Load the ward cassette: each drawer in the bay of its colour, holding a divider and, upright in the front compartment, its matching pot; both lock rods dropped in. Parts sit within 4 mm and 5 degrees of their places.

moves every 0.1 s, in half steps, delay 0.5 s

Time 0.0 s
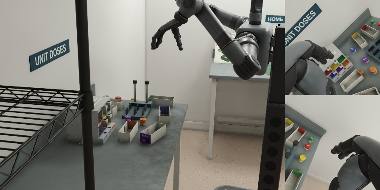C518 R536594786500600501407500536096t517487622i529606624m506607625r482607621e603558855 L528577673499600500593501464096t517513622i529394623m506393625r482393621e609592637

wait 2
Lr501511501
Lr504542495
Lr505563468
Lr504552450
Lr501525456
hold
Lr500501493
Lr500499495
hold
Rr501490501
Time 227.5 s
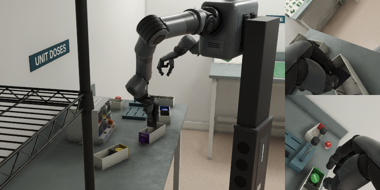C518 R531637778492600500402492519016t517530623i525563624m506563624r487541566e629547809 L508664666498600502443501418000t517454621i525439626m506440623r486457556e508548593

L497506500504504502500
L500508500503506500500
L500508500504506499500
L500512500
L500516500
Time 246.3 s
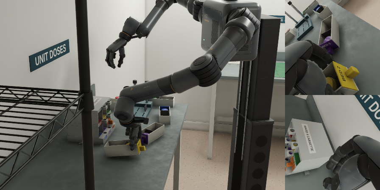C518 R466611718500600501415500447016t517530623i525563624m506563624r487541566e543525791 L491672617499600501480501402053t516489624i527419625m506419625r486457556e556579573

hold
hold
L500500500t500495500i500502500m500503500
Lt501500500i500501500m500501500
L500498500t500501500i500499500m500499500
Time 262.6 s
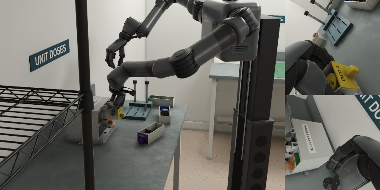C518 R466611718500600501415500447016t517530623i525563624m506563624r487541566e543525791 L465653670471595506480500402052t516490624i526421625m506421625r486457556e538578594

Lt500493500i500503500m500503500
Lt500501500i500499500m500499500
Lt500501500i500499500m500499500
Lt500501500i500498500m500498500
Lt500502500i500498500m500498500
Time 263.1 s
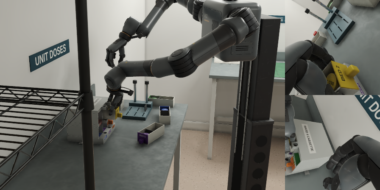C518 R466611718500600501415500447016t517530623i525563624m506563624r487541566e543525791 L463653671470595506480500402052t517490624i526421625m506421625r486457556e538578596

Lt500505500i501493500m500493500r500501502
Lt500507500i501490500m500490500r500501505
Lt500504500i501492500r500503506
Lt500501500r500502506
L502500498r500501505
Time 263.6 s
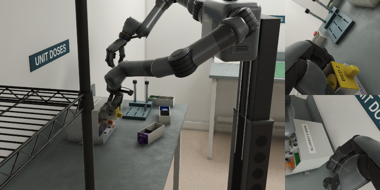C518 R466611718500600501415500447016t517530623i525563624m506563624r487541566e543525791 L463653671470595506480500402057t517493624i527419625m506419625r486457556e538578596

L518502496500500498500r500500504
L537504492e511494469
L556506485498498498500
L568508483498498496500
L560508484
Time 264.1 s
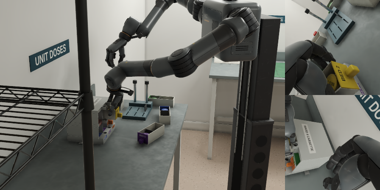C518 R466611718500600501415500447016t517530623i525563624m506563624r487541566e543525791 L463653671470595506480499402073t517498624i528409625m506409625r487460562e538578596

L540506484500498498500
L517510472
L498514458
L491514453
L492512459
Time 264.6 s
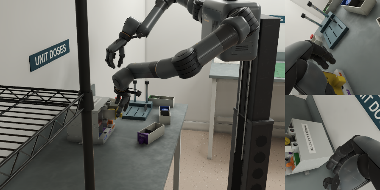C518 R466611718500600501415500447016t517530623i525563624m506563624r487541566e542525791 L474654668472596504481499402072t517498624i528409625m506409625r487460566e542577587

L494508477500500502500
L495502493501500506500
L498500502501500508500
L498500502501500510500
L498502502501502510500
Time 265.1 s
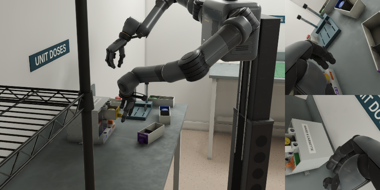C518 R466611718500600501415500447016t517530623i525563624m506563624r487541566e542525791 L478657660473596504482499402072t517498624i528409625m506409625r487460566e546578581

L496502500501500510500
L496502500503500510500
L498502500503500508500
L496500500501500508500
L496500502501500510500
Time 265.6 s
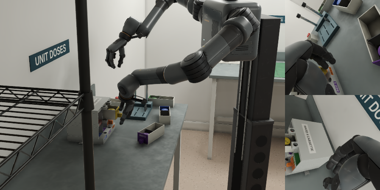C518 R466611718500600501415500447016t517530623i525563624m506563624r487541566e542525791 L477658657468594505482499402072t517498624i528409625m506409625r487460566e548578579

L496502502503500510500
L498502500503500508500
L496500500501500508500
L498500502501500510500e502498496
L498502502501500510500
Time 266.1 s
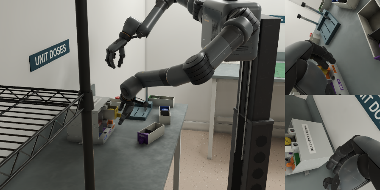C518 R466611718500600501415500447016t517530623i525563624m506563624r487541566e542525791 L476659657460591507481499402072t517498624i528409625m506409625r487460566e550579578

L496502500501500508500
L496502500503500508500
L496502500503500510500
L498502500501500510500
L498500502501500510500
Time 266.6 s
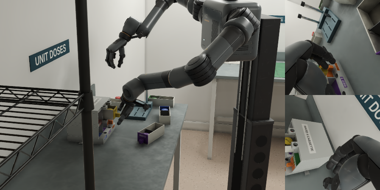C518 R466611718500600501415500447016t517530623i525563624m506563624r487541566e542525791 L475659657453588508481499402072t517498624i528409625m506409625r487460566e552580577

L496500502501500508500
L496502502503500508500
L496502500503500510500
L498502500501500510500
L498502500501500508500
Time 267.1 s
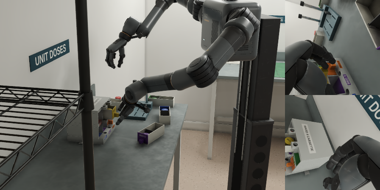C518 R466611718500600501415500447016t517530623i525563624m506563624r487541566e542525791 L473659657445583510481499402072t517498624i528409625m506409625r487460566e554582576

L498502502503500508500
L496502502501500510500
L496502502501500510500
hold
hold
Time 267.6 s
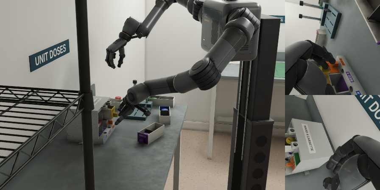C518 R466611718500600501415500447016t517530623i525563624m506563624r487541566e542525791 L472659657438578511481499402072t517498624i528409625m506409625r487460566e556584576

hold
hold
hold
L498500500
L496500500
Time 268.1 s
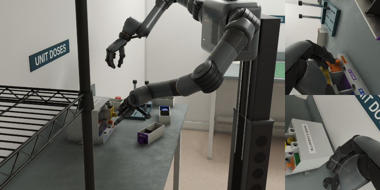C518 R466611718500600501415500447016t517530623i525563624m506563624r487541566e542525791 L471660658432573512481499402072t517498624i528409625m506409625r487460566e558586576

L496500502502500500500
L496500502
L496500502
L496500502
L496500502
L496500502
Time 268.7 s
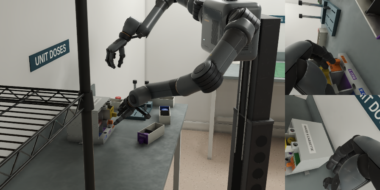C518 R466611718500600501415500447016t517530623i525563624m506563624r487541566e542525791 L471660658432573512481499402072t517498624i528409625m506409625r487460566e558586576

L496500502
L494500501
hold
L496500500
L496500500
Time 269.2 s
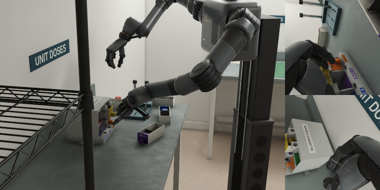C518 R466611718500600501415500447016t517530623i525563624m506563624r487541566e542525791 L469660658432572513481500402072t517498624i528409625m506409625r487460566e556585577

L494500501
L496500502
L496500502
L496500502
L496498502
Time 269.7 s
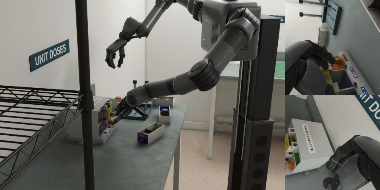C518 R466611718500600501415500447016t517530623i525563624m506563624r487541566e542525791 L468660659432572513481500402072t517498624i528409625m506409625r487460566e555585577

L496498502
L494500501
hold
L496500502
L496500502
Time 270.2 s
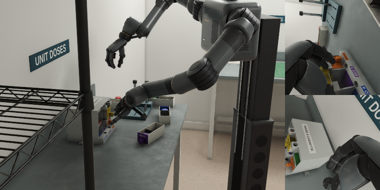C518 R466611718500600501415500447016t517530623i525563624m506563624r487541566e542525791 L467660659432572513481500402072t517498624i528409625m506409625r487460566e554585578

L496500502
L496500502
L496500502
L494500499
L494500499
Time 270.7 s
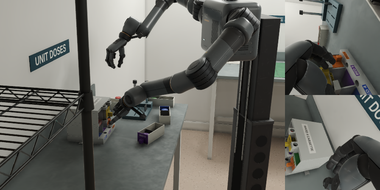C518 R466611718500600501415500447016t517530623i525563624m506563624r487541566e542525791 L466660659432572513481500402072t517498624i528409625m506409625r487460566e553584579

L494500501
L496500502
L496498502
L496498502
L496500502
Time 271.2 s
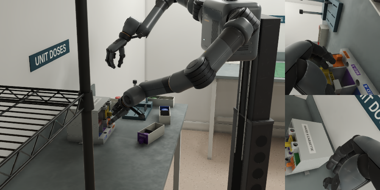C518 R466611718500600501415500447016t517530623i525563624m506563624r487541566e542525791 L464660660432572513481500402072t517498624i528409625m506409625r487460566e552584580

L496502502
L496500502
L496500502
L496500502
L496500500
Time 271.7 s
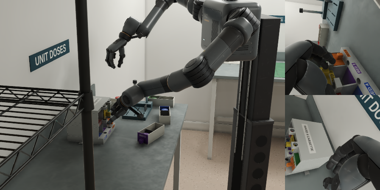C518 R466611718500600501415500447016t517530623i525563624m506563624r487541566e542525791 L463660660432572513481500402072t517498624i528409625m506409625r487460566e551583581

L494498499
L494498501
hold
hold
hold
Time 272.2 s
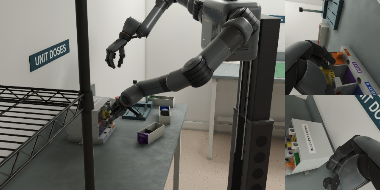C518 R466611718500600501415500447016t517530623i525563624m506563624r487541566e542525791 L462660660432572513481500402072t517498624i528409625m506409625r487460566e550583582

Lm500500499
Rt500497500i500503500m500503500 L502500498
Rt500491500i501509500m500509500 L515498491498498498500
Rt500486500i501514500m500514500 L530494485496498496500
Rt500483500i502517500m500517500 L542490486498500500500
Rt500482500i502517500m500518500 L547484489502500502500
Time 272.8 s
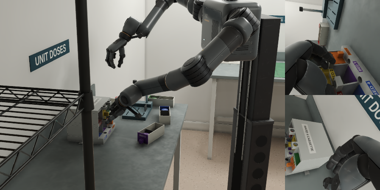C518 R466611718500600501415500447016t517530623i525563624m506563624r487541566e542525791 L461660661432572513481500402072t517498624i528409625m506409625r487460566e549582582

Rt500485500i501514500m500514500 L533470493502494500500
R502498498 L510452497499488494500
R507494487502506500500 L501434494497482488500
R513492473506512503500 L501418490498478484500
R517494449508518503500 L504410478500474482500
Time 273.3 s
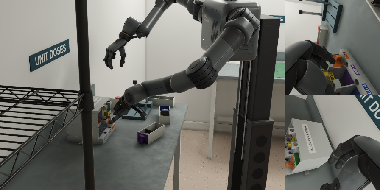C518 R466611718500600501415500447048t517515624i527580625m506580624r487541566e542525791 L468658658433573511482498402072t517498624i528409625m506409624r487460566e553583578

R517498431510522505500 L509408467500472480500
R517504411512526505500e419512446 L513412453502472480500
R518508401512530505500e405512426 L514422443502474480500
R530512400514530505500 L515432433502474480500
R545518406514528505500 L517438425504472480500
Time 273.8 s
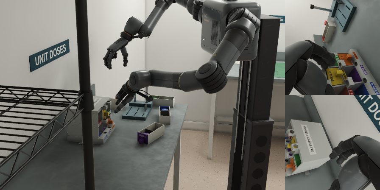C518 R467610715499600503412501452071t517503624i528591625m506590624r487541566e541525791 L471642656439579501496499400072t517498624i528409625m506409624r487460566e561586573

R564524422514528503500 L522448418506472478500
R575530433512528501500e436528395 L527452408506472478500
R576538441514530501500e443532386 L530460402508470479500
R570546443514530501500e453544383 L530470396508470479500
R556554439514530501500e468558378 L528478394510470481500
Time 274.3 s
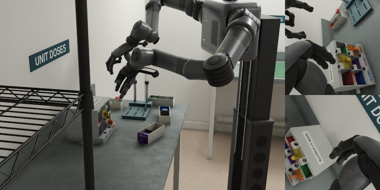C518 R474612691497599515403501476071t517502624i528591625m506591624r487541566e521529776 L475621641455589489522499402072t517498624i528409625m506409624r487460566e565577564

R540564440514528499500e481564384 L528488394510470479500
R532570443514528497500e495564389 L527488392512470481500
R531582449514530497500e505548386 L528494394512470481500
R526588456512532497500e517552393 L528498402512472483500
R520592464512532497500e526552404 L525500414511476487500
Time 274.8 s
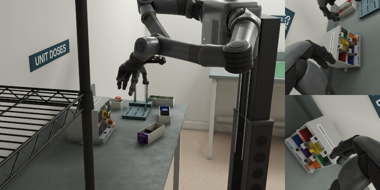C518 R492622674501596527400500503071t517502624i528591625m506591624r487541566e504538747 L484610615476596487547499412072t517498624i528409625m506409624r487460566e578563553

R515598473513530495500e532552415 L516504435509482491500
R508600481511530495500e539562429 L510510457507488493500
R503592488509528495500e541566448 L506508480502494496500
R500580496509524495500 L500502496
R498560498504516496500 L500500502
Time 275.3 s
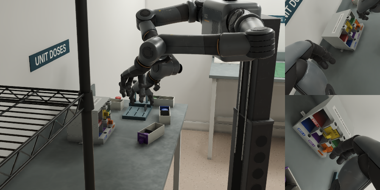C518 R500642661513592538405500531071t517502624i528591625m506591624r487541566e503554716 L492608587495600494569500428072t517498624i528409625m506409624r487460566e593550548

R498542500502508498500
R498522500
hold
hold
hold
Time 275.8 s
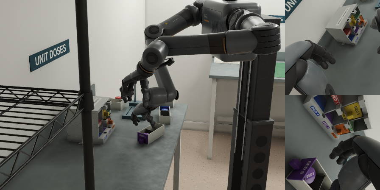C518 R502666657527586542416500554071t517502624i528591625m506591624r487541566e513570698 L494610580499600498574500433072t517498624i528409625m506409624r487460566e597547548

R502492500498504498500t500503500i500497500m500497500
R504484498497506492500t500505500i499494500m500495500
R511482493495508487500t500505500m500495500
R519486486494510483500t500505500i499494500m500495500
R526492482494512481500t500505500i500495500m500495500
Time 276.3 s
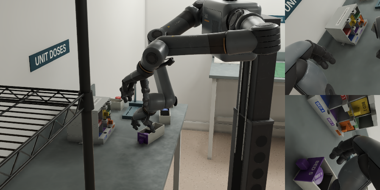C518 R502670656529586542417500556071t517502624i528591625m506591624r487541566e517575696 L494610580499600498574500433072t517498624i528409625m506409624r487460566e597547548

R526500484494510483500
R521506488495508487500t500502500m500499500
R513508493495506489500t500506500i500497500m500497500r500500499
R506506497t500501500i500499500m500499500r500500501
Rt500504500i500498500m500497500r500500499
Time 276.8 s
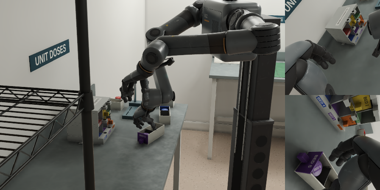C518 R506667654540584536422511561059t517508624i527583625m506584624r487541566e515574697 L494610580499600498574500433072t517498624i528409625m506409624r487460566e597547548

Rt500499500i500501500m500501500r500500501
Rm500501500
R500500502
R498506502i500501500
R498512502502502500500
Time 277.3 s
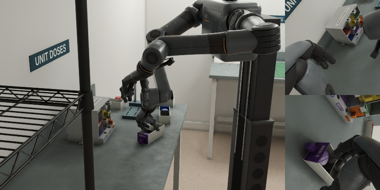C518 R510668652550581531427520565050t517513624i527580625m506580625r487540566e516575698 L494610580499600498574500433072t517498624i528409625m506409624r487460566e597547548

R500514502
R500514504
R500514502
R500512502
R502508502
R504508502
R504508504i500503501
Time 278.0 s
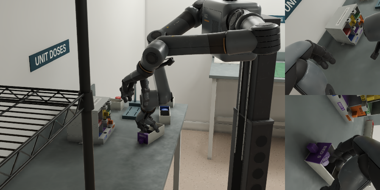C518 R510670652550581531427520566051t517513624i527581625m506581624r487541567e517577697 L494610580499600498574499433072t517498624i528409625m506409624r487460566e597547548

R503508508
R505506511i500504501
R505506511i501506501
R503506510i501507501
R503506508i501507501
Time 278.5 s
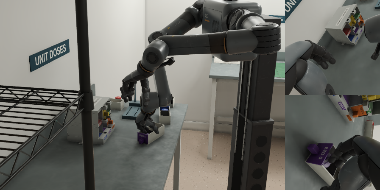C518 R509672652549581531427519566050t517513624i526579624m506581624r487541567e518578696 L494609580499600498574500433072t517498624i528409625m506409624r487460566e597547548

R502502504i501508500
R502498502
R502490502i501507500
R500482502e489484505
Ri500498500
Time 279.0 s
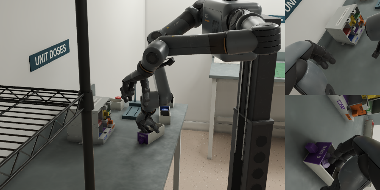C518 R510672654549582531427518566050t517513624i526578625m506581624r487541567e517577698 L494609580499600498574500433072t517498624i528409625m506409624r487460566e597547548

R502494500i500496500
Ri500495500
hold
R498502500
R498508504
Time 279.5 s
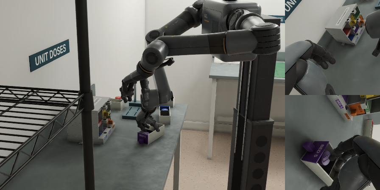C518 R510670655549581531427519566054t517513624i527586625m506581624r487541567e515576700 L494610580499600498574500433072t517498624i528409625m506409624r487460566e597547548

R497516506498498498500
R500516504
R500512502
R502508498
R506508497500500500500
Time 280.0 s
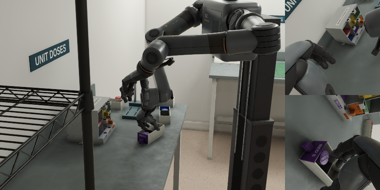C518 R510669655550581531427520566052t517513624i527581625m506581624r487541567e515575700 L494610580499600498574500433072t517498624i528409625m506409624r487460566e597547548

hold
R506506497i500502500
R504500498
R504496500i500504500
R502488502
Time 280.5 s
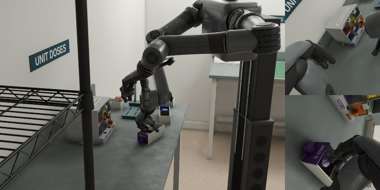C518 R509671656550581531427520565051t517513624i527580625m506581624r487541567e516576700 L494609580499600498574500433072t517498624i528409625m506409624r487460566e597547548

R500480500i500501500
R500484500i500499500
hold
hold
hold
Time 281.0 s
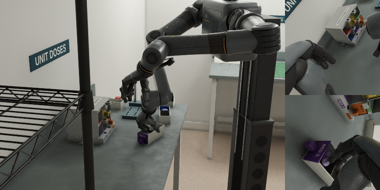C518 R511671655550581531427520565052t517513624i527581625m506581624r487541567e516577699 L494610580499600498574500433072t517498624i528409625m506409624r487460566e597547548

R496492502502498504500t500494500i500505500m500506500
R492486501503494508500t500490500i501509500m500510500
R481488504505490515500
R473494505506488519500
R469502505508488519500i500502500
R473510505508490519500
